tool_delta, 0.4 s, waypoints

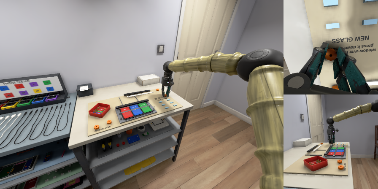R 204 440 785, 0 100 -1, -100 0 -3, 24. Camera 475, 0 50 87, 100 0 0

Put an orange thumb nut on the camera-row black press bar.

R500500495500500500496
